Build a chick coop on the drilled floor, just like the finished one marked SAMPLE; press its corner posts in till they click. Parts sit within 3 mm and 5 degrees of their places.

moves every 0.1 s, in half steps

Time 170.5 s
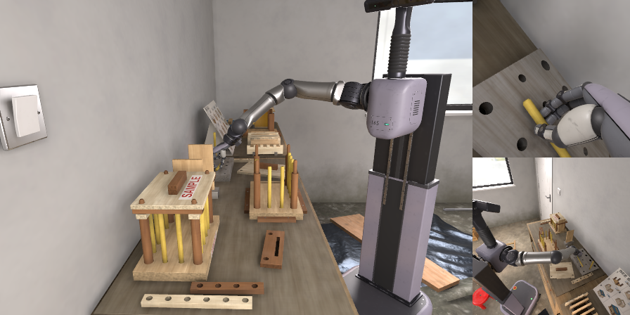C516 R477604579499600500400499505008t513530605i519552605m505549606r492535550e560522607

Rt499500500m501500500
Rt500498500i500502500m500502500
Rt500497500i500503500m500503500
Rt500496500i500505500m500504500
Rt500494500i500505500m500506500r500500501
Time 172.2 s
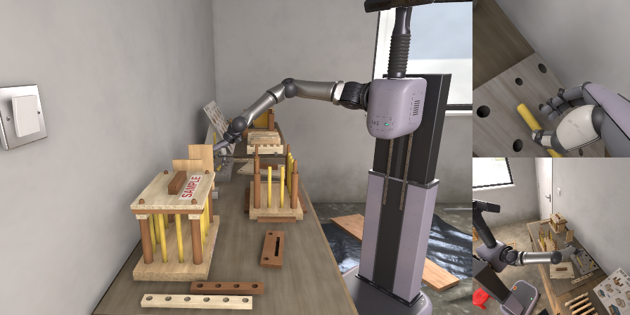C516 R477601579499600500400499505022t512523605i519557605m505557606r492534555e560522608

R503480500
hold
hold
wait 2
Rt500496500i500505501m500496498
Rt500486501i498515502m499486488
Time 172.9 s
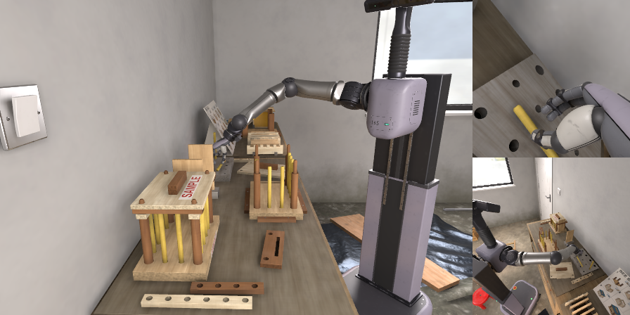C516 R477599579499600500400499505023t512522605i519558605m505557605r492534555e561521609

Rt500475501i497526501m499482474
Rt501474499i496524499m500484464
Rt500479497i495518496m501493470
Rt500489497m501500484
Rm500500493
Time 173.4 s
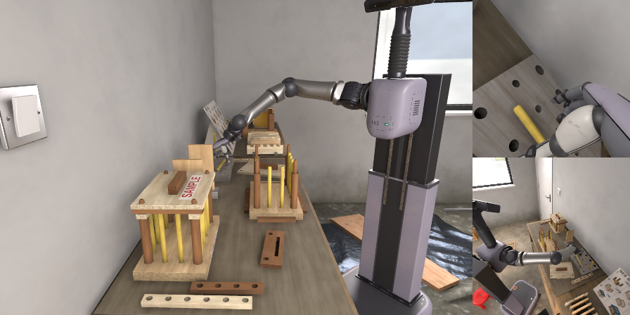C516 R477599579499600500400499505057t513492604i514586605m505537565r492534555e561521609

hold
Rm500499498
hold
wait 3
R501494498508502499500t500511501i499493500
R501490496517502499500t500517501i499488500
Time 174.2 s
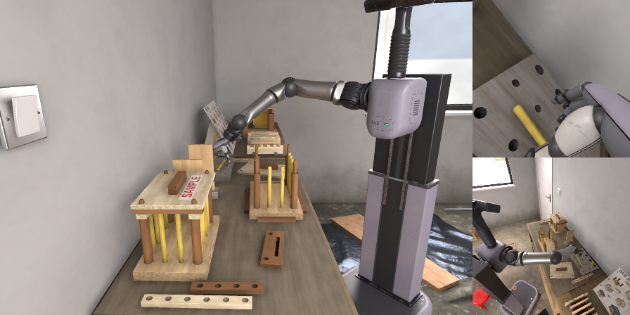C516 R477599579500600502400500505052t512495604i513582606m505537563r492534555e561521608

R501488493528504498500
R501486490535506499500t500513500i500489500
R500488487539506497500t500514500i500487500e477490447
R500490484542508497500t500514500i500487500
R500494484541508495500t500511500i500488500
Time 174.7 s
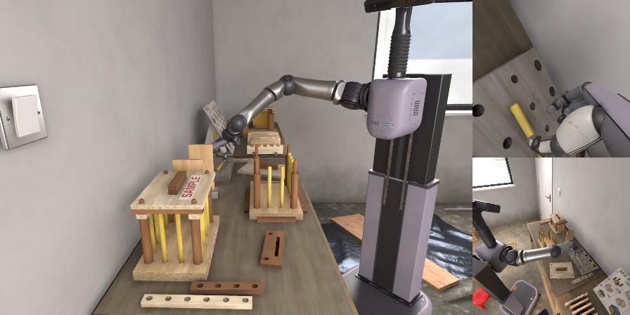C516 R477597578503596529400500510020t512517604i512563605m505537562r492534555e557518599

R499496483541508495500t500501500i500497500
R500498484541506495500t501503499i501495499m500500497r500500498
R501498483542506494500t500502500i500497500m499500500r500501500
R501498483541506495500t500502500i500496500m500499500
R500500482536506494500i500499501m500500502r500500501
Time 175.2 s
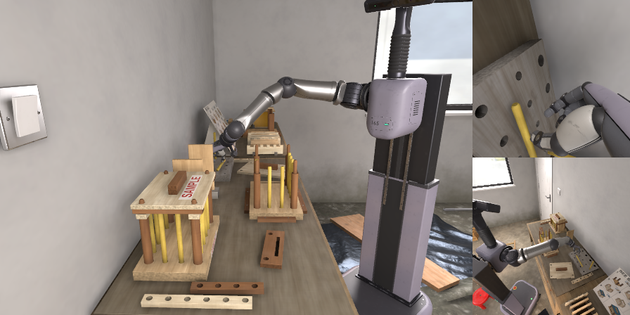C516 R477597576508583556401500515013t513521604i513557605m505536562r492534555e553519582

R500500482529506496500t500502500i500497500m500500501
R501500483522504495500t500506499i500494498m500501498r500500498
R502498488t500501500i500500499m500501500r500499500
R502498494506500500500i500502500r500500501
R501496498m500500501r500500501
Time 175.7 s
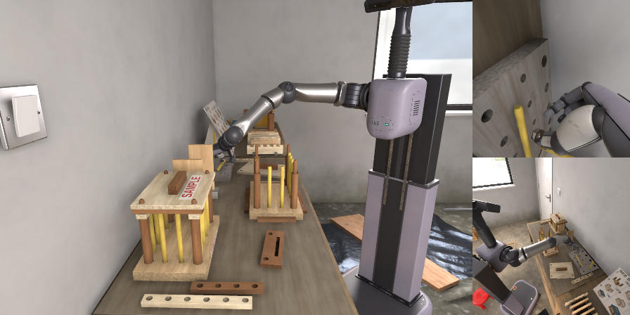C516 R477597573511575565401500517011t513523604i513556605m505537562r492534555e552524573

hold
hold
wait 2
R503510500
R503522500
R504532498
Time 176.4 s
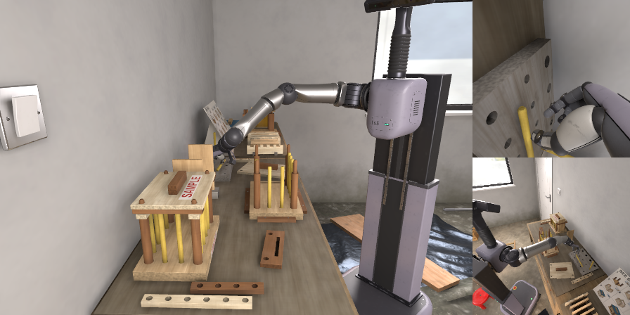C516 R477598573511575565401500517012t512522604i513556605m505537562r492534555e552525572

R503532497502502501500
R504530498
R503528500
R503520500
hold
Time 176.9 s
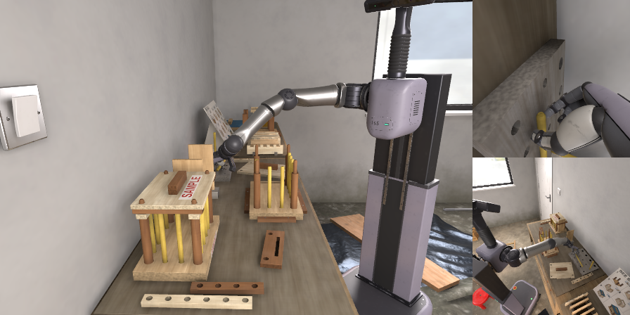C516 R477605573511574566402500518012t512522604i513556605m505537562r492534555e552531569

hold
hold
Rt500505500i500496500
hold
hold
Rt500504500i500495500
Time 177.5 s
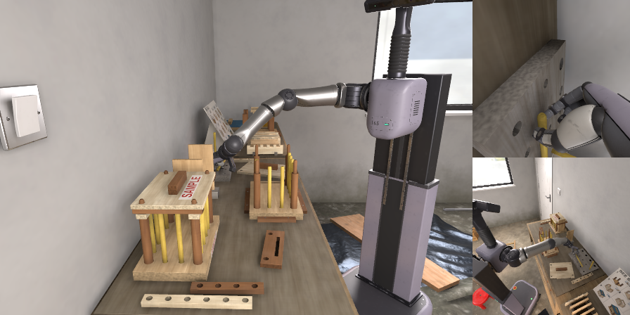C516 R477605573511574566402499518007t512526604i513554605m505537562r492534555e552531569

Rt500504500i500495500
Ri500495500
Rt500504500i501494500
Rt501501500i501496499
Rt501503499i501494498m500500499r500500498
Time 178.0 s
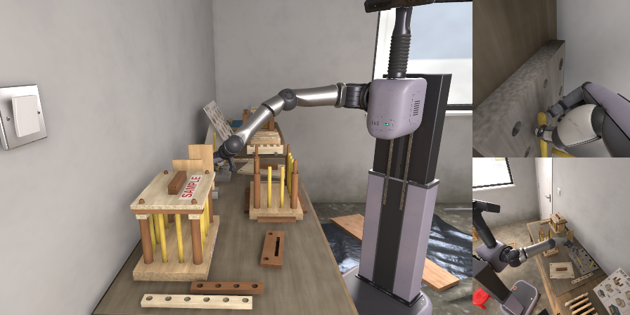C516 R477605573511574566402499518002t512529605i513551606m505537562r492534555e552531569

Rm500500497
Rt500507498i501493498r500500497
Rm500500497
Rr500500498
hold
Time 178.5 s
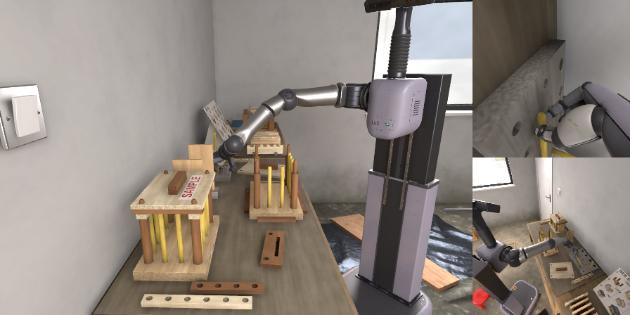C516 R477605573511574566402499518001t512529604i513550606m505537558r492534552e552531569

hold
R503480500
R502460501
R502440501493504502500
R502432501485508503500
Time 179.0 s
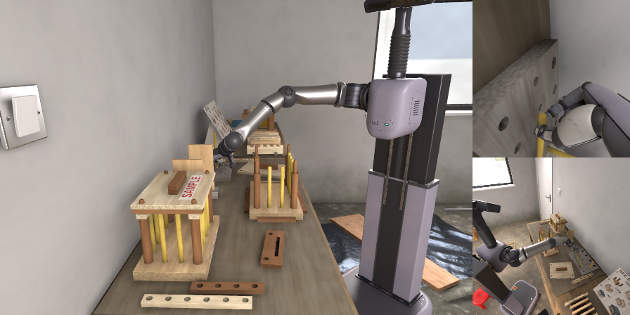C516 R477600573511575565402499518001t512529604i513549606m505537558r492534551e552527571

R503436503472514505500
R502444504464516509500
R503450505460520510500
R503454505458520512500
R504454501460520513500
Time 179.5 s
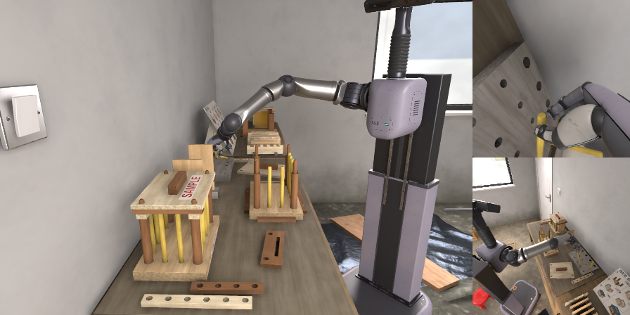C516 R477589573513589543405500530001t512529604i513549606m505537558r492534551e553517582

R506456500460520516500
R508456499460520516500
R510458501460520516500
R511458499462520517500t501506499m500500499r500501499
R513460498462522520500
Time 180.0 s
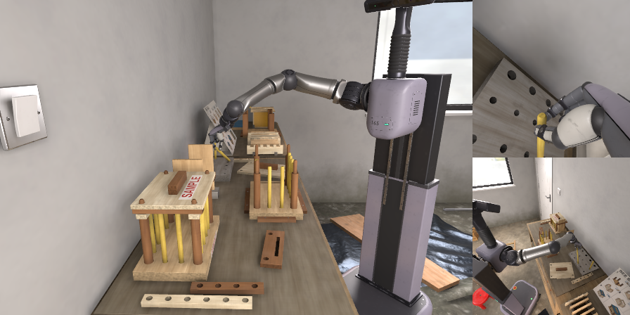C516 R478581573506599513410500544001t512529605i513549606m505537558r492534551e557512596

R514460493463522521500
R515462492463520521500
R518464489464520524500
R520466488464520524500
R522468487465520526500
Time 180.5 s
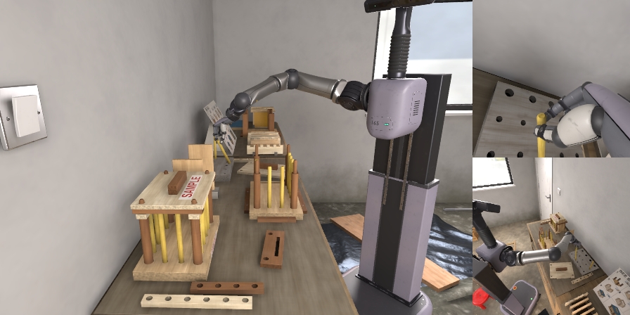C516 R480573570489598485418499558002t512529605i513549606m505537557r492535550e563512609

R522468487465520526500
R523470485467520527500
R523470483468520528500
R523472483470520529500
R524472481468520531500
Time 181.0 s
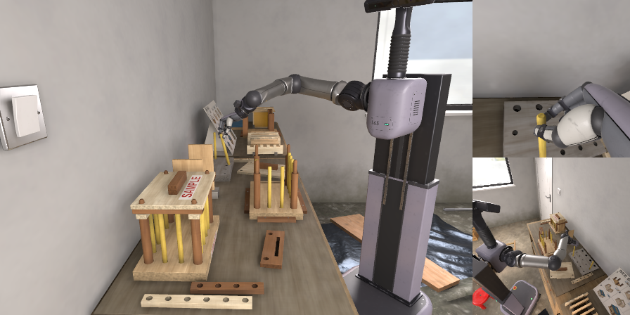C516 R484566566466587465428500569002t512529605i513549606m505537557r492535550e569518619

R524472481470520532500
R525470479471520531500
R524468478477518527500
R524468475482512521500
R517476483490508515500
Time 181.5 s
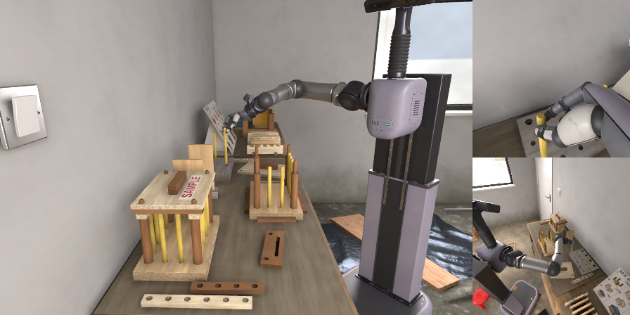C516 R488559562444570456438500579002t512529605i513549606m505537557r492535550e572524623

R511486491
hold
hold
hold
R514502475
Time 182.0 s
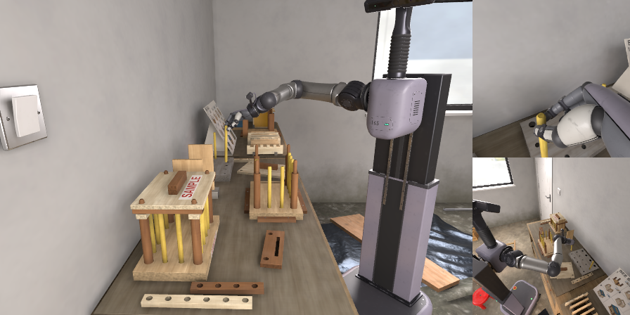C516 R489558561440567455440500580002t512529605i513549606m505537557r492535550e572524623

R529504451500498500500
R545506423498496499500
R553506406498494499500
R560506396498494499500e462448434
R562508393500494497500e461448422
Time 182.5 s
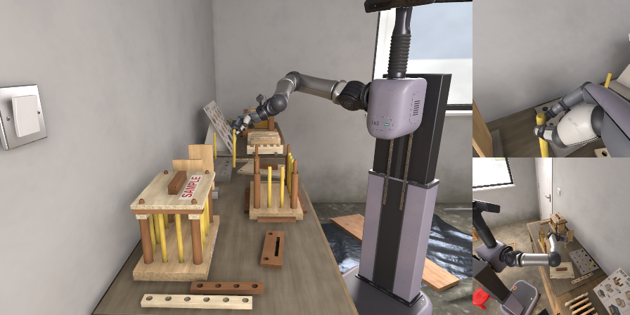C516 R499559543442567453437500578002t512529605i513549606m505537557r492535550e566515615

R563510391498494496500
R563510391497494497500
R563510391497494497500
R562512393497494497500
R555522405497494497500
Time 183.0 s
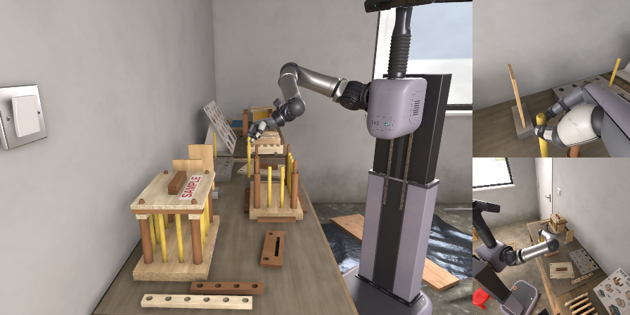C516 R512562520445567449434503575002t512529605i513549606m505537557r492535550e559505594

R546536421
R533544449498496499500
R518546473
R508530491
R504516498
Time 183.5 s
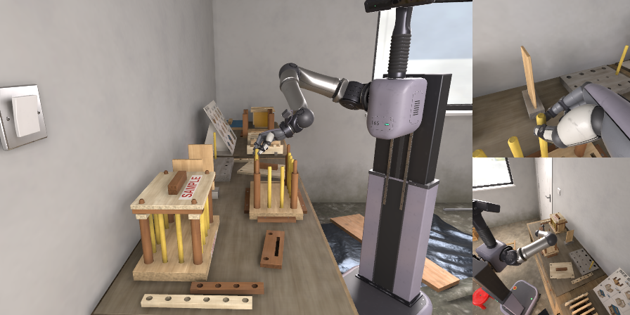C516 R517570511447567448433504574002t512529605i513549606m505537557r492535550e556506582

hold
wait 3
R503500500
R503504500
R503510500
R501514498
